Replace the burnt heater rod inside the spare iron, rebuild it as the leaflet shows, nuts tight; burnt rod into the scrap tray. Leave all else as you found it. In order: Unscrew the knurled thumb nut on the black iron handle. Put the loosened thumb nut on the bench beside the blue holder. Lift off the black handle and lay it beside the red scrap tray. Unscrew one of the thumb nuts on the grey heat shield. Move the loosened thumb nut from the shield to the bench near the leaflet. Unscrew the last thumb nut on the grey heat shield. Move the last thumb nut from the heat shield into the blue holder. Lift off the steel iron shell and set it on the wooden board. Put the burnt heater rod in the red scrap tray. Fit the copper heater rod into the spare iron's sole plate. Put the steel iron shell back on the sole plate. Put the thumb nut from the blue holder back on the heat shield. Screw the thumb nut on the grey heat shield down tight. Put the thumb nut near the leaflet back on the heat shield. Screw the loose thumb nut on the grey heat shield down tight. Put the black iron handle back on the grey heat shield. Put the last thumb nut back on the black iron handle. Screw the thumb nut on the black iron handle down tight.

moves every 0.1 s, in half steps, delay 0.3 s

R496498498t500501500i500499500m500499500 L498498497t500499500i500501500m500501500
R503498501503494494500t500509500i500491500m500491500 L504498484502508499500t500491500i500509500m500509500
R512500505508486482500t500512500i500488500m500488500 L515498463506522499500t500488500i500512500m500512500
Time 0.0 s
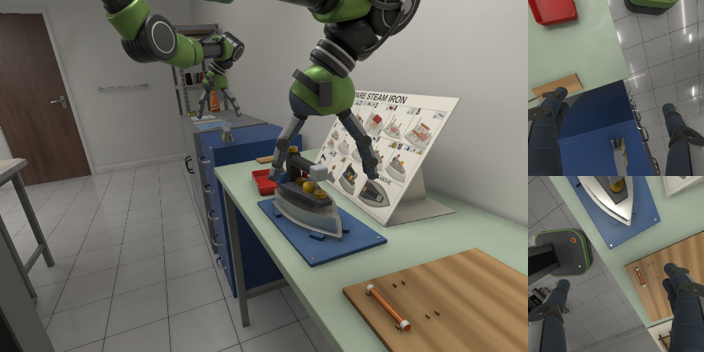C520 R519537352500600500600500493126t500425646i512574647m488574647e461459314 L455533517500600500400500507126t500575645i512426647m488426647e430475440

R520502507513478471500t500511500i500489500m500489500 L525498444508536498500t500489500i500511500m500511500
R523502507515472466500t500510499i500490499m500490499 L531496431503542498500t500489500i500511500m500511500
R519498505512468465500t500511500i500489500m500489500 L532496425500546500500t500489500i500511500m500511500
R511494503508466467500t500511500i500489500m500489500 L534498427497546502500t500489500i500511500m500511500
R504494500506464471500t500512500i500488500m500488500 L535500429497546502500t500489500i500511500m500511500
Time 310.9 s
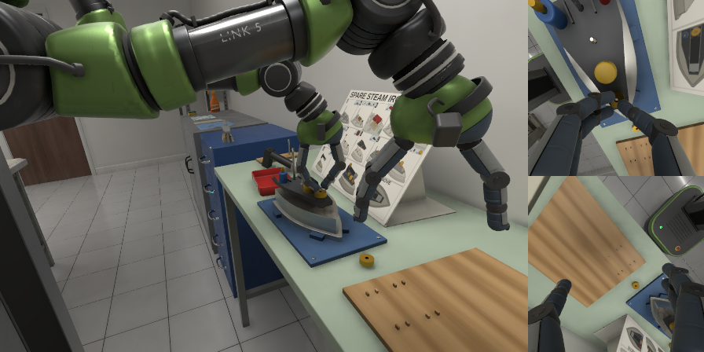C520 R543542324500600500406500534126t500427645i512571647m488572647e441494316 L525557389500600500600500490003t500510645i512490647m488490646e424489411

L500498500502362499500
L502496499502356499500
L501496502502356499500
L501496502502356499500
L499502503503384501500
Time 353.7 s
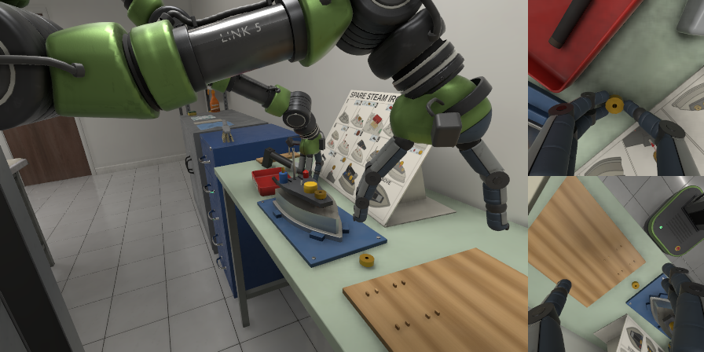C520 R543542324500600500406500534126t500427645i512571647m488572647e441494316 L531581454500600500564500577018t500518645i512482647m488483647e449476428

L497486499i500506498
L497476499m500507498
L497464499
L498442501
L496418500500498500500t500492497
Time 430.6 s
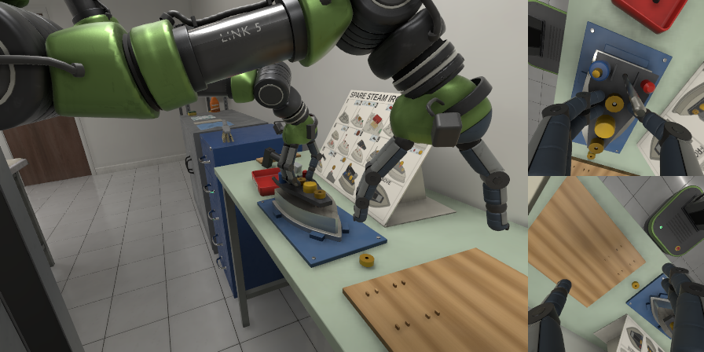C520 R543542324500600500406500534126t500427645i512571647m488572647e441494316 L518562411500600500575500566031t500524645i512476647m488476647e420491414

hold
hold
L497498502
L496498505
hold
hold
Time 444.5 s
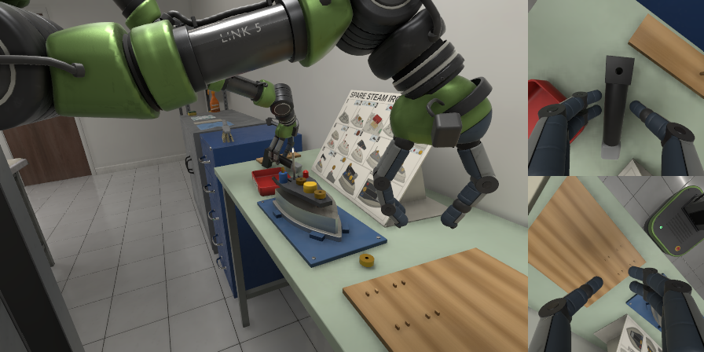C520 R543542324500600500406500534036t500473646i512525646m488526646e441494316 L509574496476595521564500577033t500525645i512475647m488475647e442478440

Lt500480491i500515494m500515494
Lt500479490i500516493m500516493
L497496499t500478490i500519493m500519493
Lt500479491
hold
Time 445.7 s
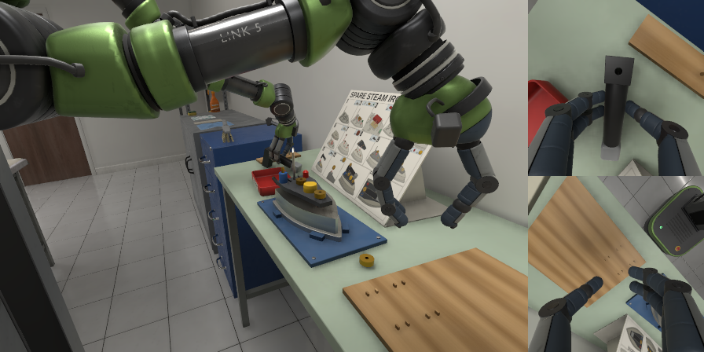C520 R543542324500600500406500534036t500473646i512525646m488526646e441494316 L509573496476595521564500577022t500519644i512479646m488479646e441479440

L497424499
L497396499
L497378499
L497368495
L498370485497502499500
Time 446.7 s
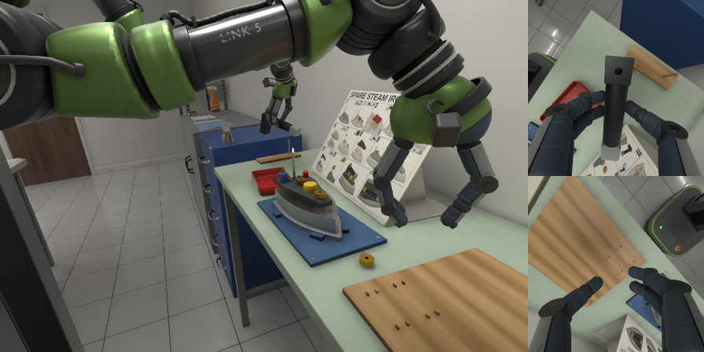C520 R543542324500600500406500534036t500473646i512525646m488526646e441494316 L509539493478596519566500576022t500519644i512479646m488479646e431485435

L511474368478522490500
L510476367478522490500
L511476368477522488500
L511476368477524488500
L511476368478524487500
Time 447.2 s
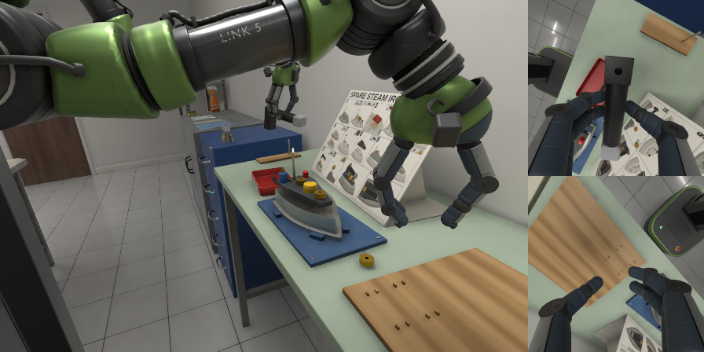C520 R543542324500600500406500534036t500473646i512525646m488526646e441494316 L512531468486599508576505565022t500519644i512479646m488479646e425489428

L511476368478524487500
L509476369480522486500
L509476369479522484500t500480492m500520493
L508476372479522484500
L508478379482522485500
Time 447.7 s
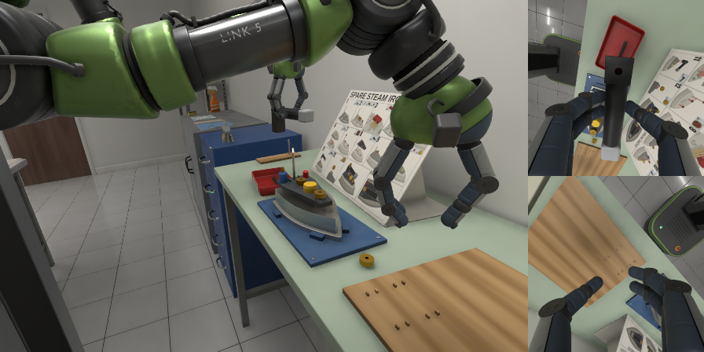C520 R543542324500600500406500534036t500473646i512525646m488526646e441494316 L515526441495600495586507550022t500519644i512479646m488479646e420491423

L507488398483518487500
L505502423487514489500
L502516452
L500524477
L498520492
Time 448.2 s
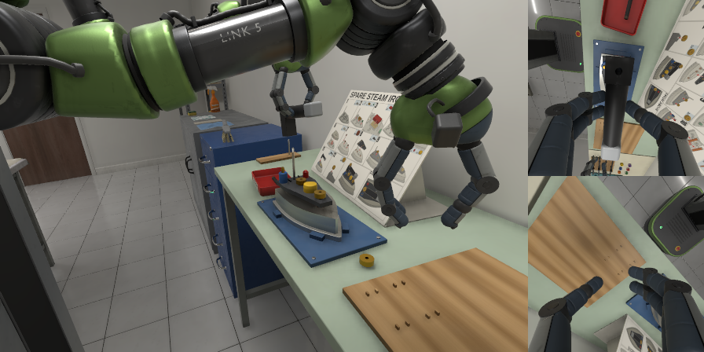C520 R543542324500600500406500534036t500473646i512525646m488526646e441494316 L517522416504599483593503536022t500519644i512479646m488480646e416492419

hold
hold
R497498499
hold
hold
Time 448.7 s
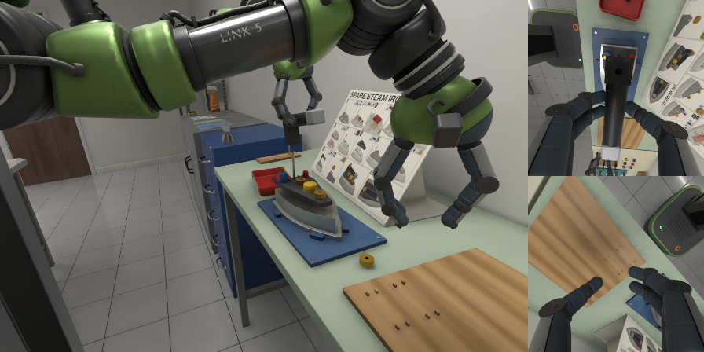C520 R543542324500600500406500534036t500473646i512525646m488526646e441494316 L517526411505598481594502534022t500519644i512479646m488480646e414492418

hold
L497504502
L498510504502502499500
L497512502
L498510501
L498506497
L499502494
L500500493
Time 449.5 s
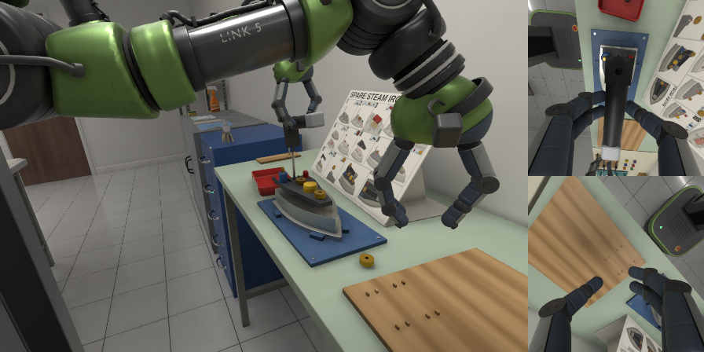C520 R543542324500600500406500534036t500473646i512525646m488526646e441494316 L517528412505598481594502533022t500519644i512479646m488480646e414492418

L500500493
L501500490503500501500
L503500489505500501500
L502502487511500503500
L502506487515500505500
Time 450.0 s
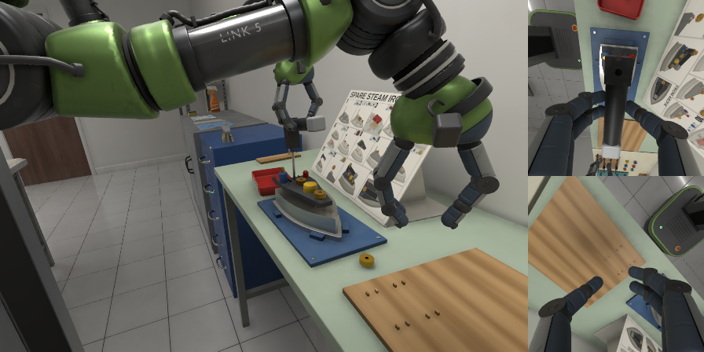C520 R543542324500600500406500534036t500473646i512525646m488526646e441494316 L518528411505598481594502533022t500519644i512479646m488480646e414492418

L500508488517500506500
L501510490517500506500
L500510493516500504500
L500510493515500505500
L498508497511500503500
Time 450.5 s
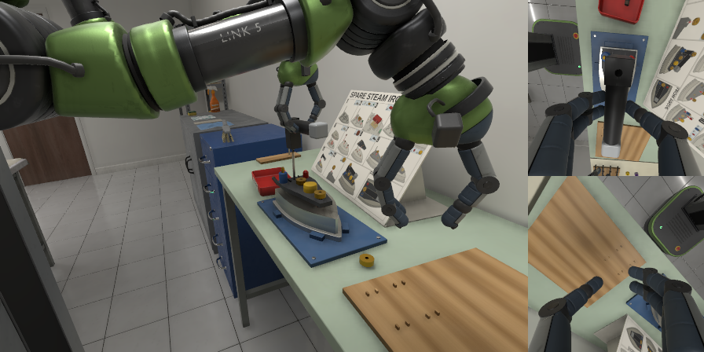C520 R543542323500600500406500534036t500473646i512525646m488526646e441494316 L518530408502600490594502533022t500519644i512480646m488479647e416492416

hold
hold
hold
Lt500481493i500519493m500520492
hold
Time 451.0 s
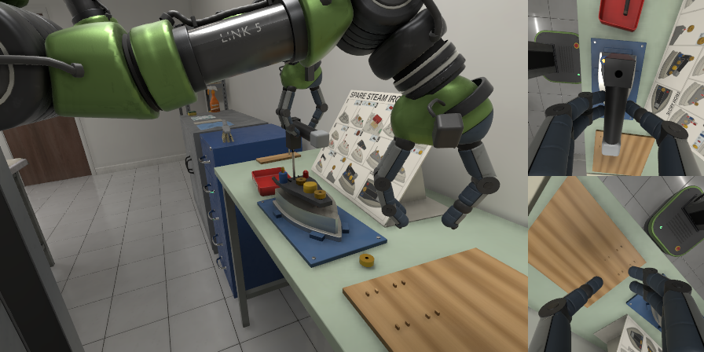C520 R543542323500600500406500534036t500473646i512525646m488526646e441494316 L519531407499600499594501533022t500519644i512480646m488480647e419491415

L496494505496500498500
L494484510491500496500
L493476516484500496500
L492474521477500493500
L491476524476500491500
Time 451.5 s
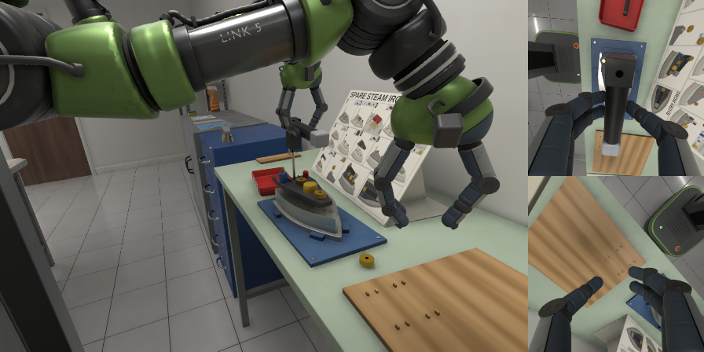C520 R543542323500600500406500534036t500473646i512525646m488526646e441494316 L519531408499600499594501533022t500520645i512480646m488480646e418491415

L490482522477500493500
L492488514483500494500
L493494509
hold
hold
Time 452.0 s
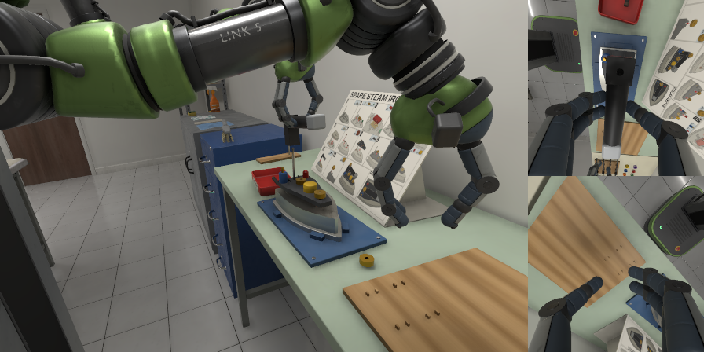C520 R543542324500600500406500534036t500473646i512525646m488526646e441494316 L517527412504599484594502533023t500520645i512480646m488480646e415492417

hold
L497502499499500498500
L495504499496500498500
L495508499
L495508499
L497506495
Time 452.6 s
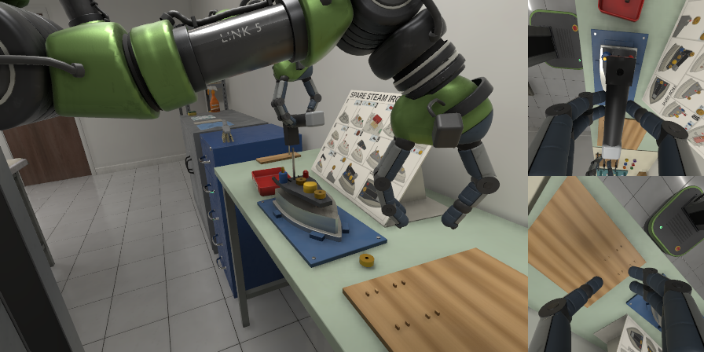C520 R543542323500600500406500534036t500473646i512525646m488526646e441494316 L517526412505598481594501533023t500520645i512480646m488480646e414492418

L499502494
L500500493
L500500493
L501500490503500501500
L502502487506500503500
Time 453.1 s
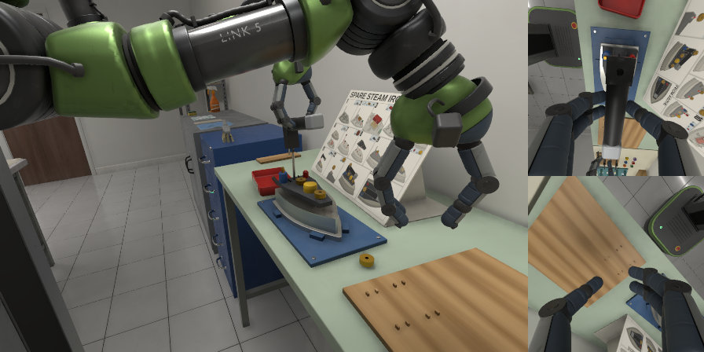C520 R543542324500600500406500534036t500473646i512525646m488526646e441494316 L517528411506598479594501533023t500520645i512480646m488480646e413493418

L502502487512500505500
L502504487515500505500
L502506487516500504500
L501508490516498504500
L501510490517500506500
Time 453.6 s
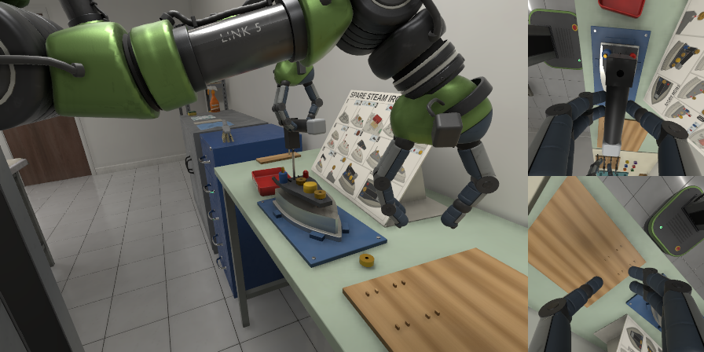C520 R543542324500600500406500534036t500473646i512525646m488526646e441494316 L518529409504599484594502533023t500520645i512480646m488480646e415492417

L500510493515500505500
L500506496510500506500
L499502498
hold
hold
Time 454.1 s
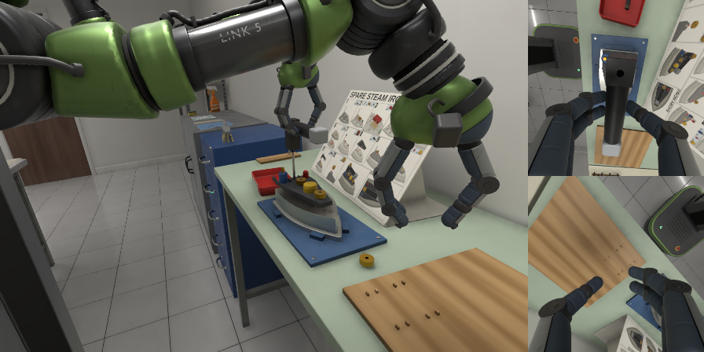C520 R543542323500600500406500534036t500473646i512525646m488526646e441494316 L518531408500600495594501533023t500520645i512480646m488480646e417491415

hold
L497504499504500500500
L499508498507500500500
L499512498508500502500t500479492i500517494
L499512498506500503500
L499512498
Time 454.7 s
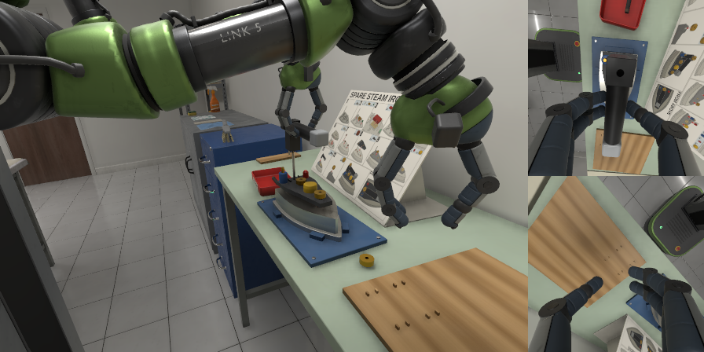C520 R543542324500600500406500534036t500473646i512525646m488526646e441494316 L518532407499600498594502534023t500520645i512480646m488480646e418491415

L497510499
L498508501499500498500
L497508502
L497506502
hold
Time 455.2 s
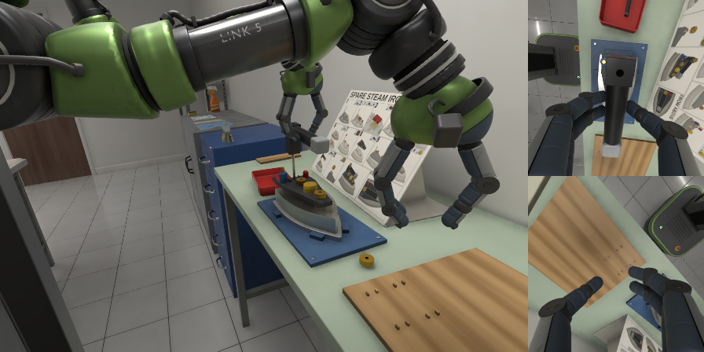C520 R543542323500600500406500534036t500473646i512525646m488526646e441494316 L519534407497600502594502534023t500520645i512480646m488480646e419491414

hold
hold
L498506504495502491500
L496514505491502484500
L494526506
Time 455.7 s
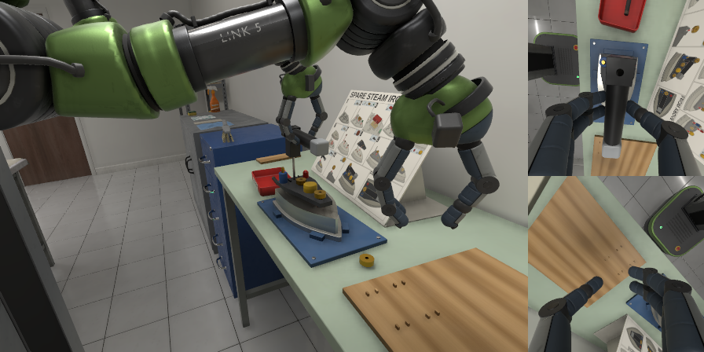C520 R543542324500600500406500534036t500473646i512525646m488526646e441494316 L518536407498600501594501534023t500520645i512480646m488480646e418491414

L498532504
L498542501
L500546500
L500546500501502497500
L498540501
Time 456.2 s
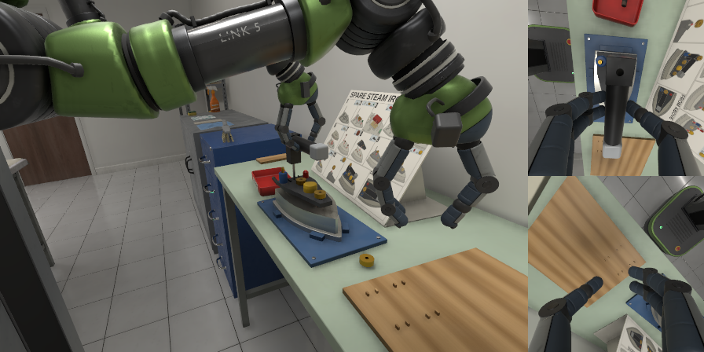C520 R543542324500600500406500534036t500473646i512525646m488526646e441494316 L518540408504600497594497533023t500520645i512480646m488480646e414492416

L497528499
L497520499499500498500
L500514500
L500512500
L500510500
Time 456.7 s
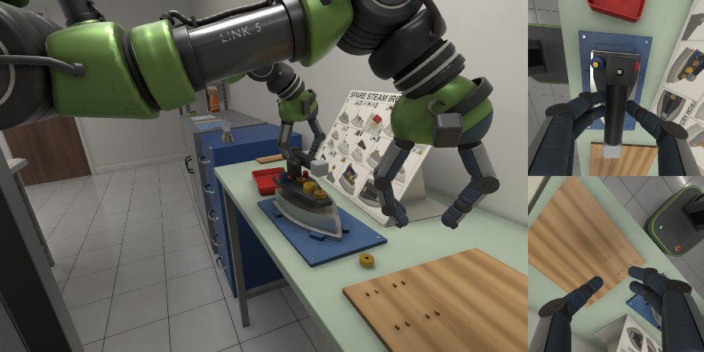C520 R543542324500600500406500534036t500473646i512525646m488526646e442494316 L518549408505600498594496533023t500520645i512480646m488480646e413492416

L497508499
L497506499
hold
hold
R495526531500488500500 Lt500484494i500513496m500515495
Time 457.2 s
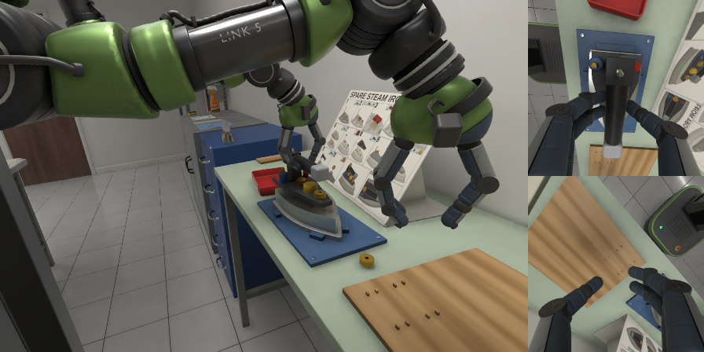C520 R543542324500600500406500534036t500473646i512525646m488526646e441494316 L518551408505600497594496533023t500520645i512480646m488481646e413492416

R492554561500476500500 Lt500494498i500505499m500505498
R487578589500464500500 Lt500501500i500499500m500499500
R486588599500460500500 Lt500502500i500498500m500498500
R486590603502460499500 Lt500503500i500497500m500497500
R487588600502460499500 Lt500504500i500496500m500496500
R487578589502466499500 Lt500511500i500489500m500489500
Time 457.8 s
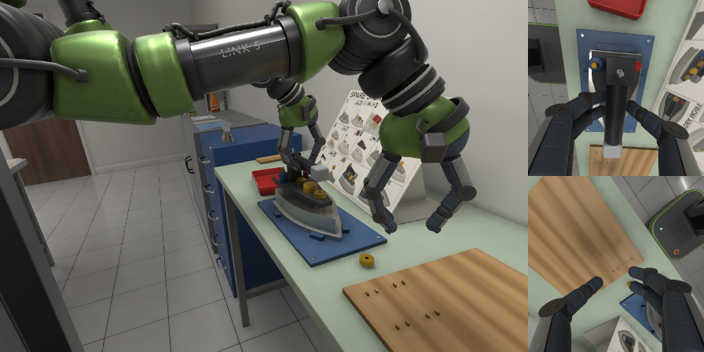C520 R542551333499600500402500521036t500473646i512525646m488526646e441494317 L518551408505600497594496533026t500522645i512479646m488479646e413492416

R489564572502472499500
R490546554502478499500
R493532539502484499500 Li500497500
R495518524502490499500
R497508511
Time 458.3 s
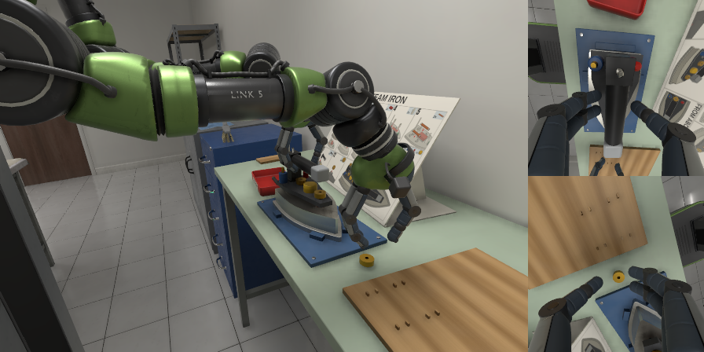C520 R540567350499600499400499498036t500473646i512525646m488526646e444494319 L518552408505600497594496533044t500531645i512470646m488470646e413492416

hold
hold
L498490501
L498480501
hold
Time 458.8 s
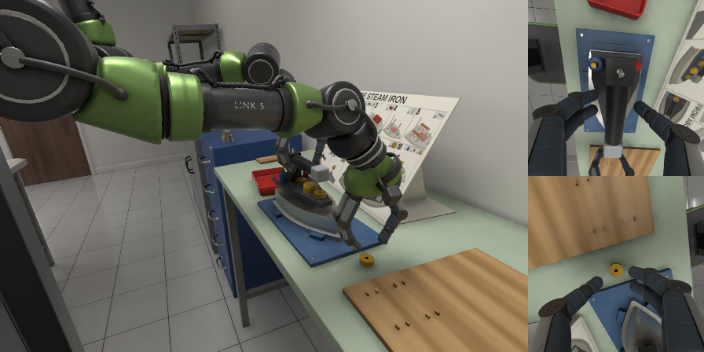C520 R540571356500600500400500491036t500473646i512525646m488526646e445493321 L518552408505600497594496533049t500534645i512467646m488467646e413492416

L497488499
hold
hold
hold
R500516500 L498480501
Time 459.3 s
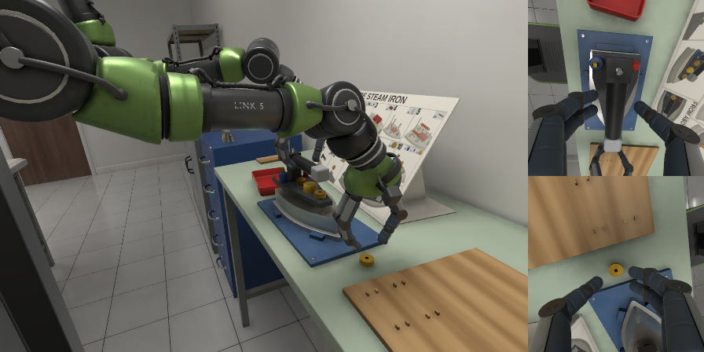C520 R539571356500600500400500491036t500473646i512525646m488526646e445493320 L518549408505600497594496533049t500534645i512467646m488467646e413492416

R501534502 L498460504
R501544502 L488444523500494500500
R500542500 L477442548501486502500
R498536501 L463458582501476502500
R498528501 L455478601499472503500
R498516501 L463494580499478503500
